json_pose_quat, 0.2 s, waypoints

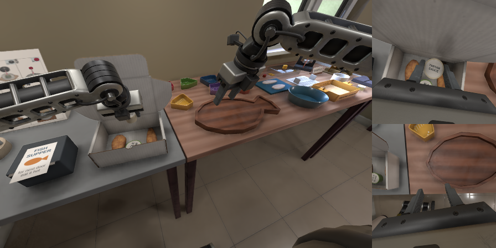R 446 -249 183, 33 9 -94, 26 -97 0, 54. L 535 56 117, 55 -2 -83, -3 -100 0, 44. Base. Camera 120 -24 410, 71 -21 -67, -28 -96 0
{"right": {"position": [0.446, -0.249, 0.183], "rotation": [0.021, -0.976, -0.127, -0.173], "gripper": 0.054}, "left": {"position": [0.535, 0.056, 0.117], "rotation": [0.006, 0.957, -0.014, 0.289], "gripper": 0.044}, "base": [0.000, 0.000, 0.000]}

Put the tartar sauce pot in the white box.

{"right": {"position": [0.446, -0.248, 0.183]}, "left": {"position": [0.536, 0.056, 0.081], "rotation": [0.006, 0.957, -0.014, 0.290], "gripper": 0.041}}
